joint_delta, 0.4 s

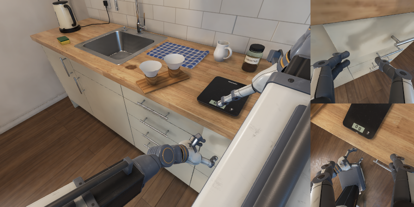R joints 49 115 19 16 -103 60, 390 -466 1060, 33 3 -94, -22 -97 -11, 126, tips 0 -75 146, 12 74 147, -12 74 147. L joints -52 70 96 46 -20 36, 420 -407 801, 30 -79 -54, -94 -35 0, 60, tips 0 39 146, 12 -38 147, -12 -38 147. Torso joints 597. Camera 110 -190 1370, 73 -5 -68, -11 -99 -4

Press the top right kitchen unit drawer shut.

L502507520503494502499t500500500i500500500m500500500
